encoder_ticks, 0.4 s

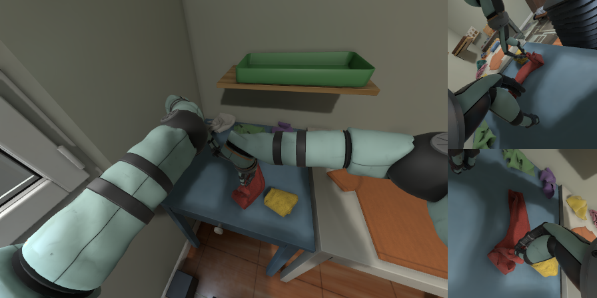R joints 111 21 -90 83 -129 98 -95, 509 78 820, -29 15 -95, 84 -43 -33, 0, tips 14 38 102, 18 46 105, 4 45 104. L joints 115 9 131 61 49 129 -7, 609 249 842, 0 0 -100, 15 99 0, 52, tips 13 -7 105, 18 -72 106, 3 -72 105. Torso joints 146. Base. Head 17 29. Camera 218 28 1260, 68 26 -68, 29 -96 -8
3308,2284,1028,2995,578,3166,965,0,14,38,102,18,46,105,4,45,104,3357,2149,3533,2740,2610,3518,1963,52,13,-7,105,18,-72,106,3,-72,105,146,0,0,2048,2244,2374

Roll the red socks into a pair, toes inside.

3352,2214,988,3061,499,3224,1089,0,17,62,88,16,27,95,4,37,100,3357,2149,3533,2741,2610,3518,1963,53,13,-7,105,18,-72,106,3,-72,105,146,0,0,2048,2243,2374
